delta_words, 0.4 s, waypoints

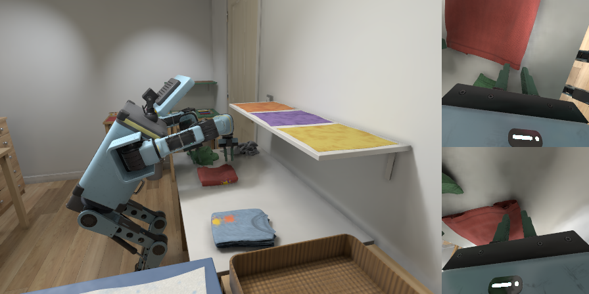R 41 543 1357, 7 95 -31, 98 -1 18, 25. L -144 543 1332, 27 92 -27, -95 21 -24, 25. Base. Camera 598, 0 33 95, 100 1 0

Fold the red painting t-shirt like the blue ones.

R right 1 down 34 near 5 tipnear 3 open 3 L down 33 near 5 tipnear 3 open 3 B500500500
